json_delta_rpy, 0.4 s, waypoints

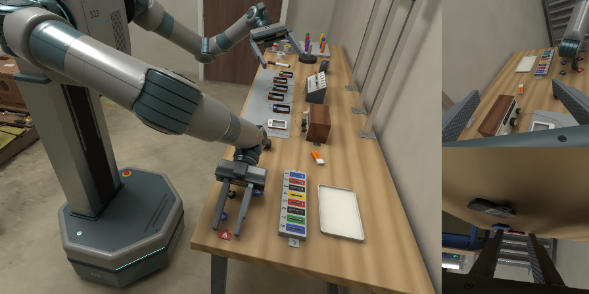R 596 -371 746, -5 -91 -42, 100 -6 0, 42. L 656 206 974, 50 -79 -35, -87 -45 -21, 128. Camera 669 -778 1284, -18 79 -59, 97 24 3

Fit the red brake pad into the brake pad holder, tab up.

{"right": {"position": {"x": 0.1, "y": -2.6, "z": -0.7}}, "left": {"position": {"x": 0.1, "y": 0.1, "z": -0.1}, "rotation": {"roll": 0.0, "pitch": -0.1, "yaw": 0.0}}}
